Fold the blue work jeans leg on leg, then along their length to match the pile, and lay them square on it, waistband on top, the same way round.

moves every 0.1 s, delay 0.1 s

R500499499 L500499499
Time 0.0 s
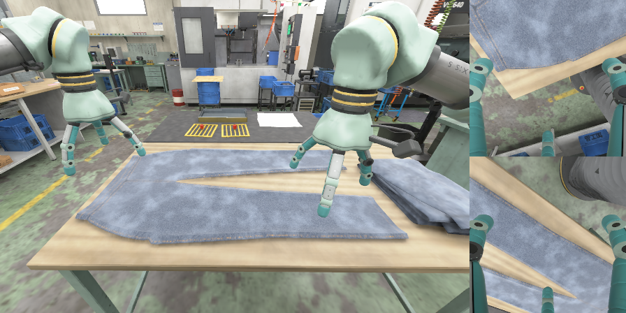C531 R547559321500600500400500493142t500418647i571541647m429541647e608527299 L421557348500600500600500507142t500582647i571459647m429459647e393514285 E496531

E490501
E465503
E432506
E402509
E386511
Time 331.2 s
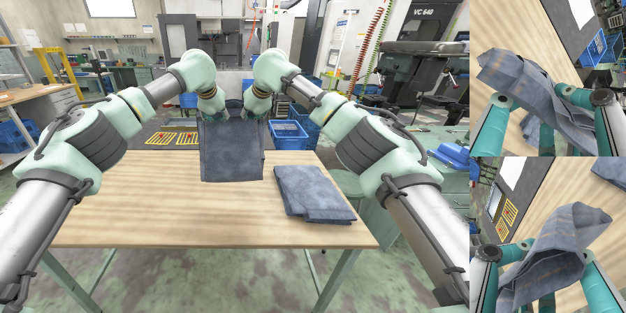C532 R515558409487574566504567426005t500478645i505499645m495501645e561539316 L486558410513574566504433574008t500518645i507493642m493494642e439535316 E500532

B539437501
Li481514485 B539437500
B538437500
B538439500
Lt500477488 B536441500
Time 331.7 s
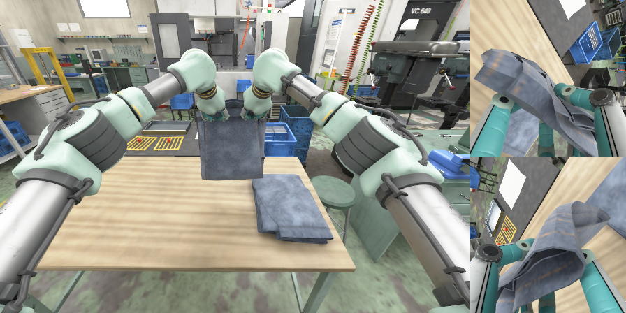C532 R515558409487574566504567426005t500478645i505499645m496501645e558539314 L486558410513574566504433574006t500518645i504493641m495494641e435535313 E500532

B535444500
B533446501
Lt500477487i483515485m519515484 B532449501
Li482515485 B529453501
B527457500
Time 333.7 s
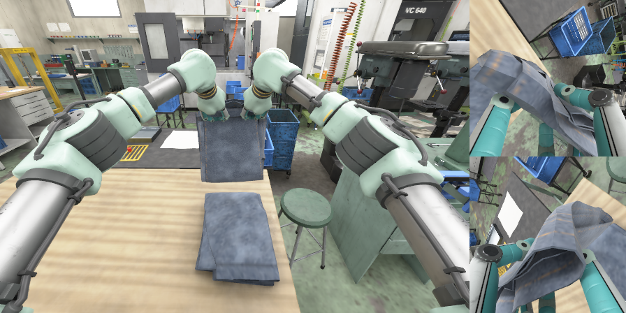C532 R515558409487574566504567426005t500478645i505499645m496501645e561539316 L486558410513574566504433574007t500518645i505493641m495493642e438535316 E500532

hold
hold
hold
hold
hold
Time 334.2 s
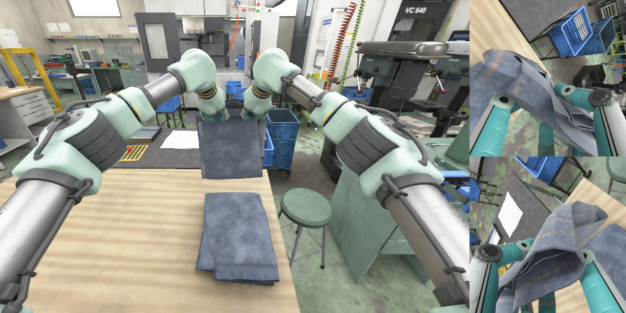C532 R515558409487574566504567426005t500478645i505499645m496501645e561539316 L486558410513574566504433574007t500518645i505493641m495493642e438535316 E500532

L500499497
hold
E500510
E500530
E500547
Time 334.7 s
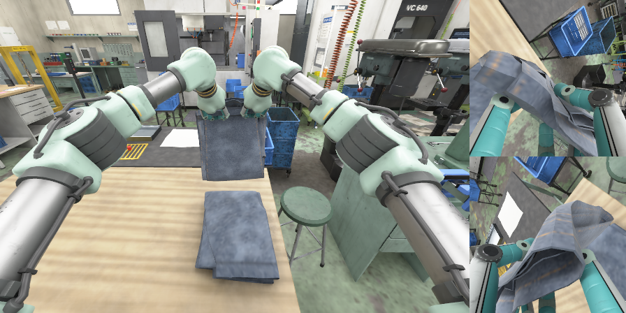C534 R515557410487574566504567426005t500478645i505499645m496501645e561538316 L486557410513574566504433574007t500518645i505493641m495493642e438534316 E500534

E500546
L500497497
hold
hold
hold
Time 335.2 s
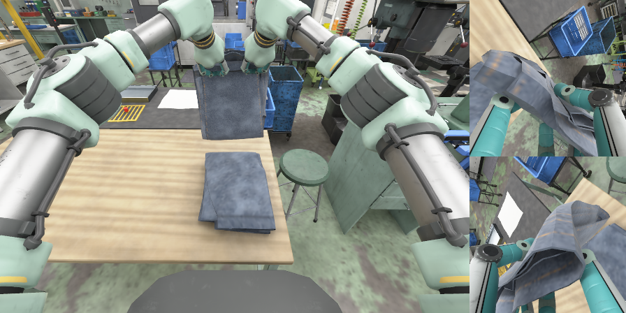C543 R515553411487574566504567426005t500478645i505499645m496501645e561534318 L486553412513574566504433574007t500518645i505493641m495493642e438531318 E500543

hold
hold
hold
hold
hold
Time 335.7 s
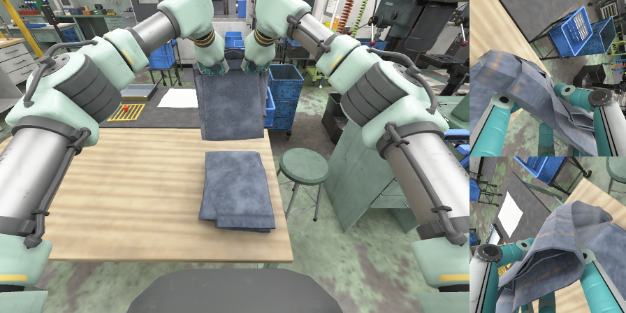C543 R515553411487574566504567426005t500478645i505499645m496501645e561534318 L486553412513574566504433574007t500518645i505493641m495493642e438530318 E500543

hold
hold
hold
hold
hold
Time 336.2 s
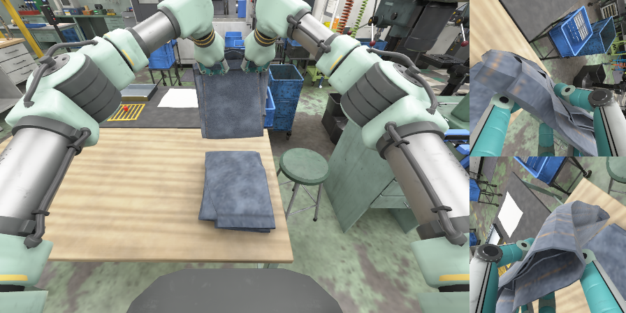C543 R515553411487574566504567426005t500478645i505499645m496501645e561534318 L486553412513574566504433574007t500518645i505493641m495493642e438530318 E500543

R500499497
L500499497
R500501497 L500500497
R500502497 L500502497
R500504497 L499504497
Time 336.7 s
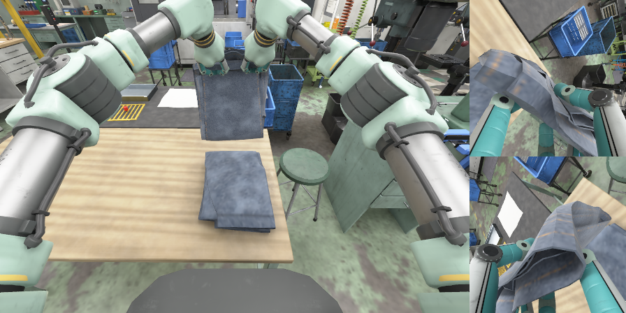C543 R515553411487574566504567426005t500478645i505499645m496501645e561534318 L486554412513574566504433574007t500518645i505493641m495493642e438531318 E500543

R500506497 L499505497
R500508497 L499507497
R501509497 L500508497
R501510497 L500509497
R501511497 L500510497
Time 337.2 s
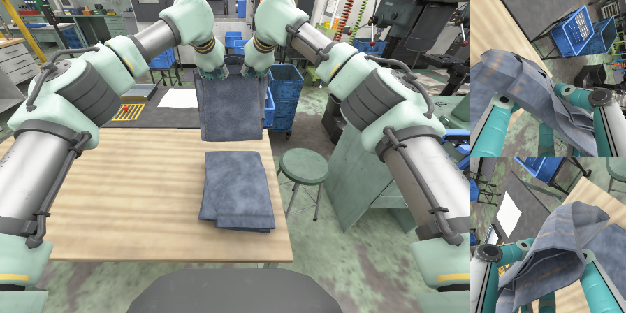C543 R515557411487574566504567426005t500478645i505499645m496501645e562536318 L486557412513574566504433574007t500518645i505493641m495493642e437533318 E500543

R500512497 L500511497500501500500
R500512497 L500512497
R500512497 L500511497
R500511497 L500511497
R500511497 L500510497
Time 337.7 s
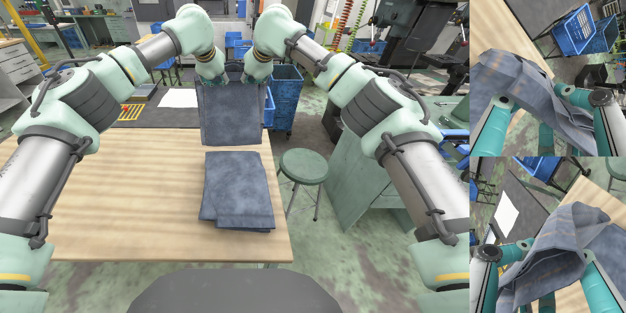C543 R515564411487574566504567426005t500478645i505499645m496501645e564541319 L486564412514574566505433574007t500518645i505493641m495493642e435537319 E500543

R500510497 L500510496
R500510495 L500509495
R501510492 L499509492
R501509489 L500509489
R501509487 L500509487
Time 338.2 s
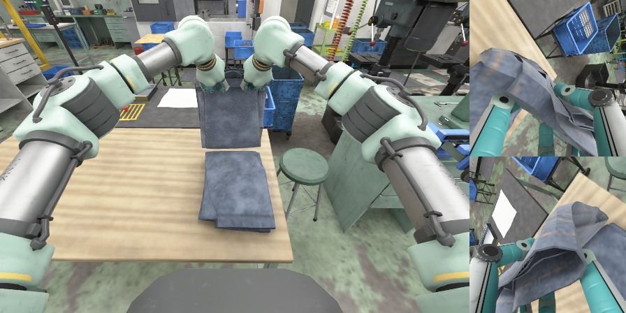C543 R515569410487574566504567426005t500478645i505499645m496501645e567544319 L486569410514574566505433574007t500518645i505493641m495493642e432540319 E500543

R501508486 L501508486
R501508486501500500500 L500507486
R501506486 L501506486
R501506486 L501505486501500500500
R501505485 L501505485
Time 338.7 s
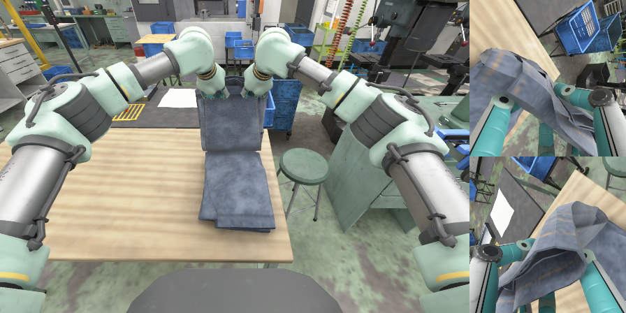C543 R516573405487574567504567426005t500478645i505499645m496501645e572547318 L486573406514574566505433574007t500518645i505493641m495493642e428542318 E500543

R501505485 L501505485
R501504485501500500500 L501504485501500500500
R501504485 L500504485
R501504485 L501504484
R501505484 L501505484
